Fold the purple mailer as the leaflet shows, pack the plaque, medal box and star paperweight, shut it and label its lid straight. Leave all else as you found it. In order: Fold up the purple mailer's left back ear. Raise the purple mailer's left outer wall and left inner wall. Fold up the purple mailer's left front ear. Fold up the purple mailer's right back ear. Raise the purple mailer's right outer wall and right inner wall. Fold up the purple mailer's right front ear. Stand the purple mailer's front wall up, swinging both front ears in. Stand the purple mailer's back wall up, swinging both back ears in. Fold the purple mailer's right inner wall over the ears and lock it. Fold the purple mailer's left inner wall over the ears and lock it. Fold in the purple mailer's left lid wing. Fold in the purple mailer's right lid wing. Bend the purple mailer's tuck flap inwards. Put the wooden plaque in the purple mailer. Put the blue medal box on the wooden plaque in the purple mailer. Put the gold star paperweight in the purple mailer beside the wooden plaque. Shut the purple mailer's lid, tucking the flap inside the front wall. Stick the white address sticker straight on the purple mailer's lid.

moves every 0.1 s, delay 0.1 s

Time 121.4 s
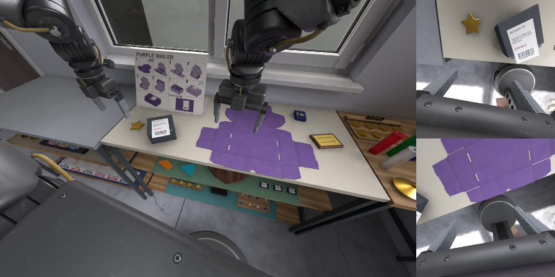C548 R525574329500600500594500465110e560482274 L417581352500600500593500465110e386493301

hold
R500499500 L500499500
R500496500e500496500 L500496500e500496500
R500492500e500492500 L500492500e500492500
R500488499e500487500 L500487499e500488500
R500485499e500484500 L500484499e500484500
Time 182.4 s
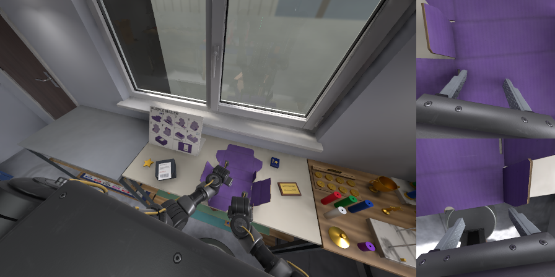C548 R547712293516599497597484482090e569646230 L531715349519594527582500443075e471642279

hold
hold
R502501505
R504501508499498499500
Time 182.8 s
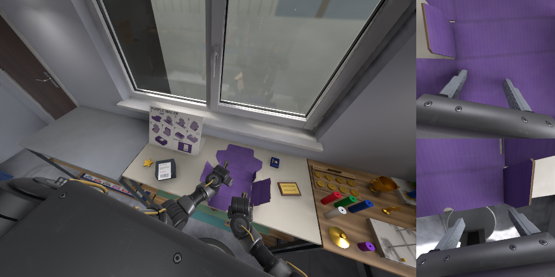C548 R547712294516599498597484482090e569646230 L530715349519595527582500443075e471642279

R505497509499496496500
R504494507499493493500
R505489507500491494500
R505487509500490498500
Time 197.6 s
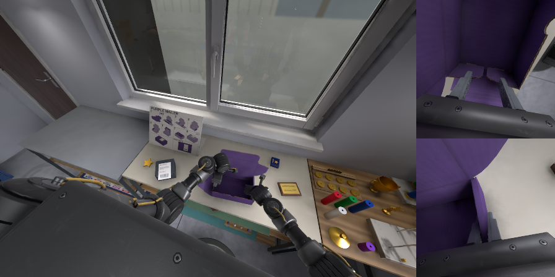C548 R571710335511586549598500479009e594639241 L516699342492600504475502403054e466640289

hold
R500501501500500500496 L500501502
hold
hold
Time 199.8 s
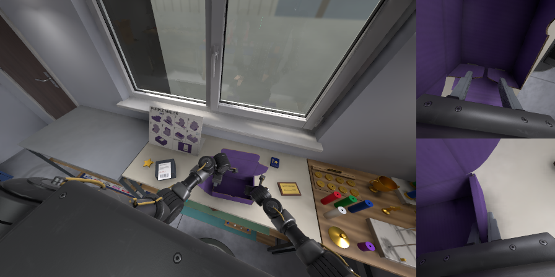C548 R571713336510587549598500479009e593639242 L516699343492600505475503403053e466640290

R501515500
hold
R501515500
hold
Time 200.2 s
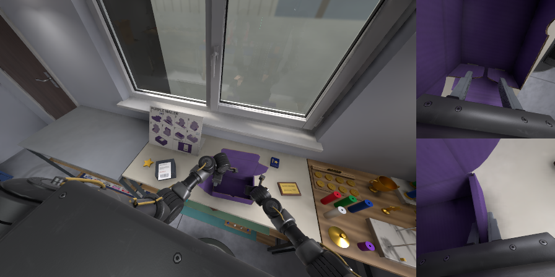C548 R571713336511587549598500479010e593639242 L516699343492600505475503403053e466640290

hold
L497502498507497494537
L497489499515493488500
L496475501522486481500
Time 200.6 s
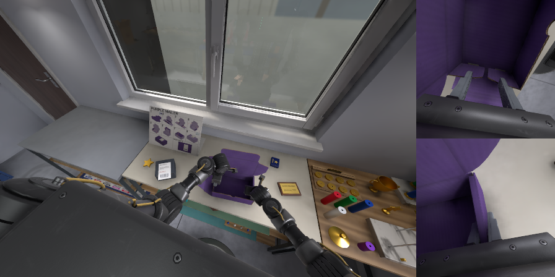C548 R571713336511587548598500479010e593639242 L515698343496599510478509403054e464640288

L496465503524480477500
L493466504521474474500
L491472504515470473500
L490480504509470475500
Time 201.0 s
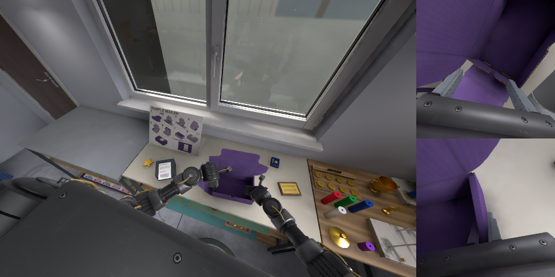C548 R571713336511587548598500479009e593639242 L513686343516590541512539409090e439643286

L491484503506472478500
L491488503505475480500
L490490503504477482500
L489492503503478483500e502470546
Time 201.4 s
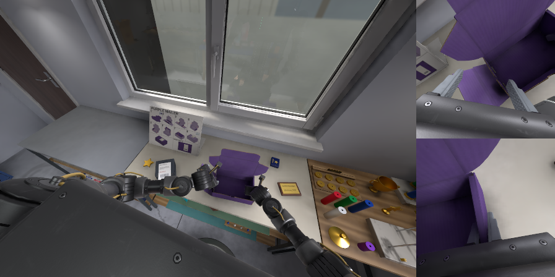C548 R571713336511587548598500479009e593639242 L509679343524579556555537425090e421632303

L489494503501477483500e516477538
L485495505500473479500e521486526
L482496506498469475500e517501505
L480500507495467473500e498519475
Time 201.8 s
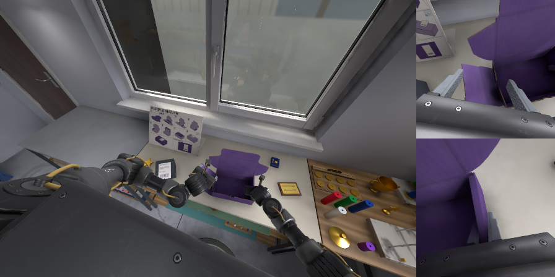C548 R571713335511587548598500479009e593639242 L503675344523571567587516453090e425623318

L480504507493467472500e481527455
L477506509492466471500e474521457
L477506509492467471500
L479506510492467471500
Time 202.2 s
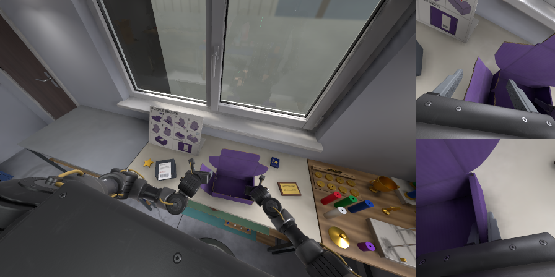C548 R571713336511587548598500479009e593639242 L495676347519569570597476496090e418630304

L480506509491468471500
L480506509491468470500
L478506508492468470500e477499483
L479509509492467470500
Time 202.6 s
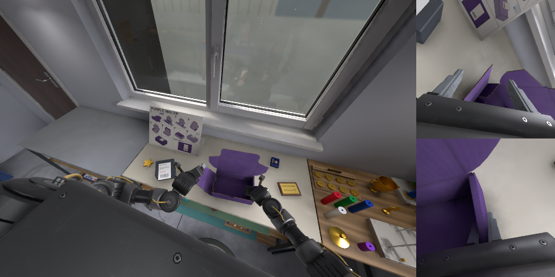C548 R571713336511587548598500479009e593639242 L487678349517570570578447534090e411631298

L481516509492469471500
L488533508493475477500
L495549506495484485500
L502553504497492493500e511510488
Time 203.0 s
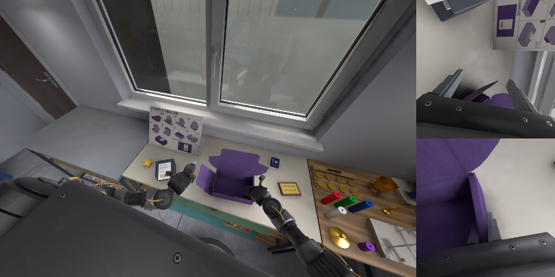C548 R571713336511587548598500479009e593639242 L481686351515570570538431561090e405631291

L504545504e513508494
L504527503
L502512502500500500500
L501503501
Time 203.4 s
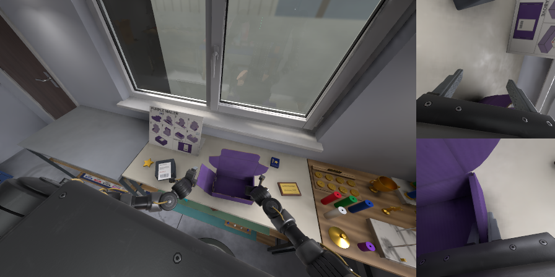C548 R571713336511587548598500479009e593639242 L481700352514570569533430564090e409635287

hold
hold
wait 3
L501501503
hold
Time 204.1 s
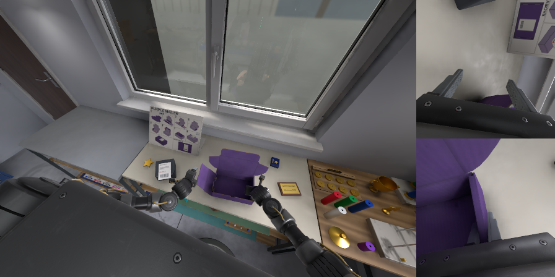C548 R571713336511587548598500479009e593639242 L481700352515570570533430564090e409635287

hold
hold
L517501498500501501500
L533500495500502501500
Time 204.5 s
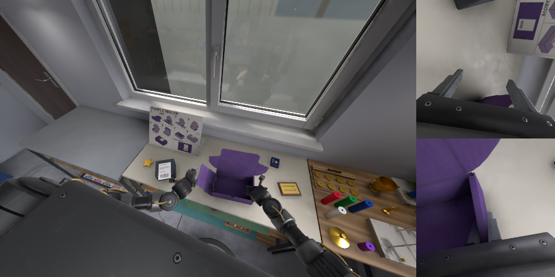C548 R571713336511587548598500479009e593639242 L483700352515570570533430564090e411635287

L544498492500503503500e536512503
L543497492500505505497e537510507
L546498492501508509500e542509510
L546496494502511513500e543506512
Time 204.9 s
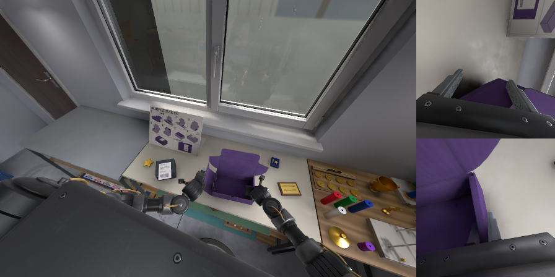C548 R571713336511587548598500479009e593639242 L499698348515571569540432561087e424639289

L541494494502514515497e538502515
L533496494500516516489e530499515
L528501496499517517500e523497515
L528505498499520519486
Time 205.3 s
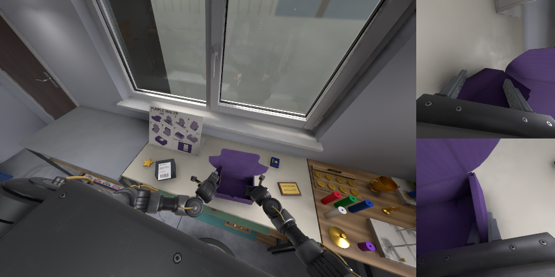C548 R571713336511587548598500479009e593639242 L512696346514573567565442550076e436639295

L523509501499526523500
L515513503499529526494
L507516505498526522500
L505519504497520516490
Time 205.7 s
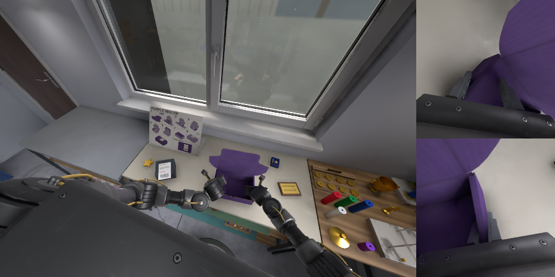C548 R571713336511587548598500479009e593639242 L518699346513578562592467523057e441637300

L501520504496515512500
L502520504496515511492
L502520504495524517500
L504520504494532522493
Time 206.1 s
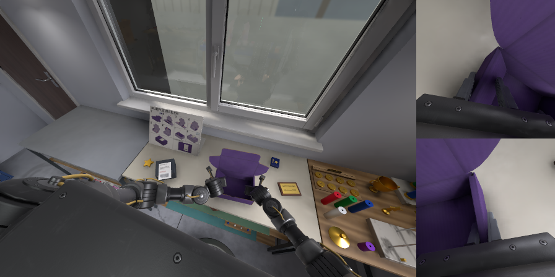C548 R571713336511587548598500478009e593639242 L518706347512583555599485501041e441638300

L501518504495525517500
L500516503e504498504
L499513503499502501497e502499502
L499508503500500500475
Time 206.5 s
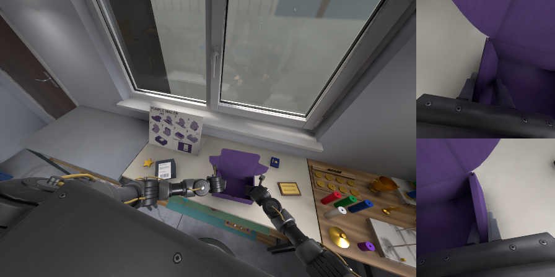C548 R571713336511587548598500479009e593639242 L518711347511587549598500479032e442637301

L497504503
L496502503
L496502503
L498501503
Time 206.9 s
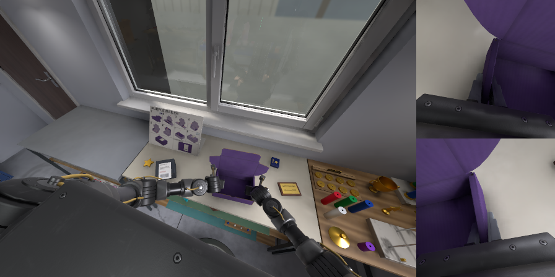C548 R572713336511587548598500478009e593639242 L516711348512586549598499479013e440637301

L498501503
hold
L499501503500500501497
hold
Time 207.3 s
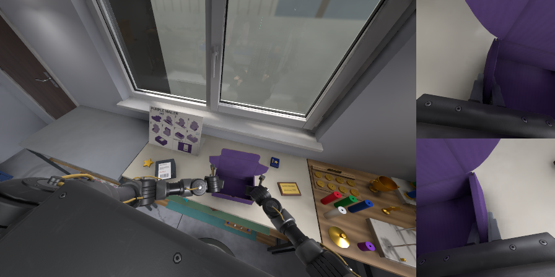C548 R571713336511587548598500478009e593639242 L515711348511586549598499479010e439637301

hold
hold
L500501502500499500496
hold
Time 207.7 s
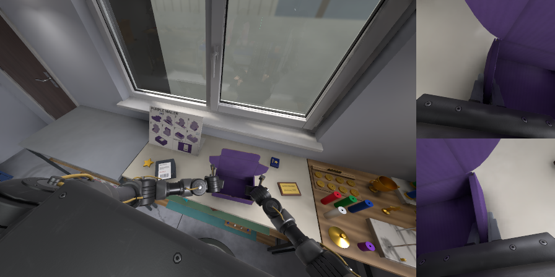C548 R571713336511587548598500478009e593639242 L515711348511586549598500479009e439637301

hold
L500504503499500500500
L500507504
R501501502500500500500 L501501502500500500500
hold
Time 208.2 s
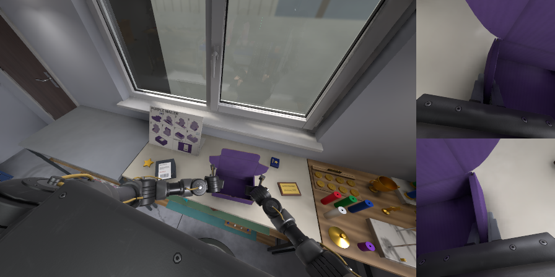C548 R571713336511587548598500478009e593639243 L515711348511586549598500479009e439637301

hold
L500501500
hold
R500502499 L500502499500500500506
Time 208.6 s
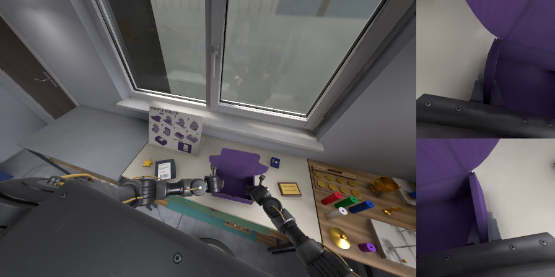C548 R571713335511587547598500479009e592639241 L515710347511586549598500479009e439637300

R500506499 L500507499499500500500
R500512498502500500500 L499514499
R500514497 L499517498
L499517498499500501500
